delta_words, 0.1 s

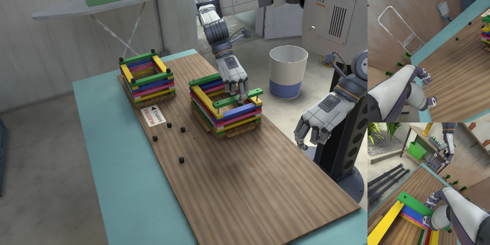R 121 597 858, 2 100 -5, 38 -5 -92, 19, tips 16 30 124, 23 64 125, 6 64 125, -10 43 56, -22 42 51. L 275 568 591, 0 100 0, 93 0 37, 40, tips 15 -19 124, 24 -74 125, 6 -74 126, -10 -40 66, -21 -39 59. Base. Camera 756, -6 63 78, 99 10 0

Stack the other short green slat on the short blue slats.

R down 9 near 1 tipaway 0 close 15t502518494i499490497m499492497r500500500l501500500 L right 0 open 1t500500500i500500500m500499500r500500500l500500500 B500500500
